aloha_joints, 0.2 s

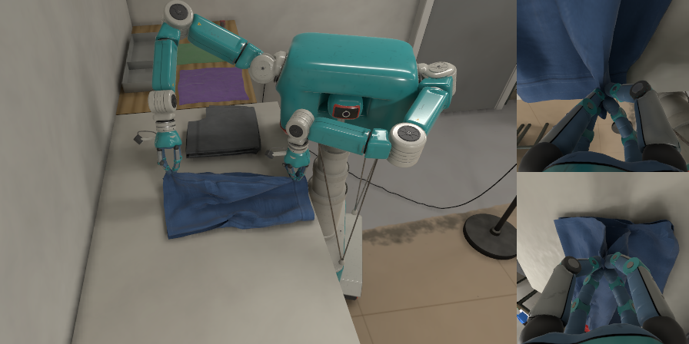R joints 32 120 -54 118 -65 31 32, 389 -509 109, 45 15 -88, -82 47 -34, 4, tips 0 -9 123, 9 0 123, 0 9 123, -6 0 124. L joints 91 0 -73 87 -97 91 -15, 301 -126 65, -1 0 -100, -48 -88 1, 5, tips 0 12 121, 2 0 126, 0 -6 127, -9 0 117. Torso joints 363. Base. Camera 1207 -77 946, -71 -13 -69, -19 98 0
[1.584, 0.006, -1.274, 1.525, -1.694, 1.583, -0.264, 0.04, 0.000, 0.012, 0.121, 0.002, 0.000, 0.126, 0.000, -0.006, 0.127, -0.009, 0.000, 0.117, 0.557, 2.095, -0.940, 2.057, -1.135, 0.533, 0.562, 0.03, 0.000, -0.009, 0.123, 0.009, 0.000, 0.123, 0.000, 0.009, 0.123, -0.006, 0.000, 0.124, 0.363, 0.000, 0.000, 0.000]

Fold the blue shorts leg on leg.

[1.576, -0.005, -1.291, 1.535, -1.704, 1.570, -0.242, 0.00, 0.000, -0.012, 0.103, -0.042, 0.000, 0.083, 0.000, 0.040, 0.083, 0.013, 0.000, 0.100, 0.548, 2.125, -1.035, 2.086, -1.074, 0.417, 0.457, 0.00, 0.000, 0.019, 0.100, -0.030, 0.000, 0.086, 0.000, -0.029, 0.086, 0.030, 0.000, 0.085, 0.363, 0.000, 0.000, 0.000]
